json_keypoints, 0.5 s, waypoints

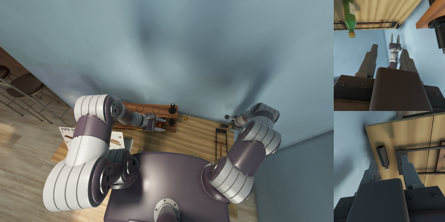R 478 -465 94, 19 -2 -98, -97 13 -20, 48. L 333 56 310, 19 -74 -64, 96 -1 29, 46. Base. Camera 10 -3 974, 54 6 -84, 9 -100 -1
{"right": {"points": [454.9, -462.8, 212.0, 511.2, -469.9, 100.9, 445.2, -460.9, 87.7]}, "left": {"points": [309.6, 145.6, 386.4, 364.4, 56.2, 319.2, 301.4, 56.6, 299.8]}, "base": [0.0, 0.0, 0.000]}

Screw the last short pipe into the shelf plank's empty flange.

{"right": {"points": [456.0, -457.2, 214.4, 512.1, -464.6, 103.2, 446.1, -455.5, 90.1]}, "left": {"points": [310.8, 152.7, 385.0, 365.5, 62.9, 318.4, 302.5, 63.2, 299.0]}, "base": [-0.5, -29.3, 0.045]}
